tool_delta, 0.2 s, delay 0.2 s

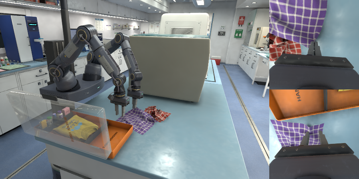R -83 511 947, 0 100 1, -90 0 44, 33. L 7 540 1115, -5 99 -12, -83 3 56, 2. Base. Camera 579, 1 34 94, 100 -2 0

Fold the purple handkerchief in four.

R499519541500500502500 L500500500500500500498 B500500500
